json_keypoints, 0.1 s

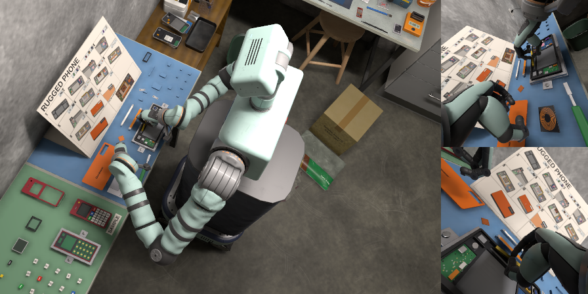R 373 24 828, 20 0 -98, 98 0 20, 0, tips 14 31 90, 16 44 92, 6 36 58. L 375 198 862, 0 0 -100, -65 76 0, 14, tips 14 -21 91, 14 -58 92, 5 -36 62. Base. Camera 80 625 2297, -1 -40 -92, -91 -38 17
{"right": {"points": [349.0, 24.8, 945.5, 363.4, 24.3, 825.9, 382.9, 24.3, 830.0], "thumb": [14.2, 30.7, 90.4], "index": [15.8, 44.4, 91.6], "middle": [5.8, 36.4, 58.0]}, "left": {"points": [374.3, 197.7, 982.3, 363.6, 211.0, 862.3, 385.7, 185.0, 862.3], "thumb": [14.3, -20.5, 90.8], "index": [14.4, -58.3, 91.7], "middle": [5.3, -36.2, 62.2]}, "base": [0.0, 0.0, 0.000]}

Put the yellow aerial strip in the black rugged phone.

{"right": {"points": [347.5, 25.8, 944.4, 362.8, 26.2, 825.0, 382.4, 26.3, 829.2], "thumb": [14.5, 33.1, 89.3], "index": [15.9, 42.6, 90.4], "middle": [5.7, 36.3, 58.6]}, "left": {"points": [374.4, 197.3, 982.1, 363.6, 210.8, 862.2, 385.8, 184.7, 862.1], "thumb": [14.3, -20.4, 90.8], "index": [14.5, -57.6, 91.7], "middle": [5.3, -36.2, 62.3]}}
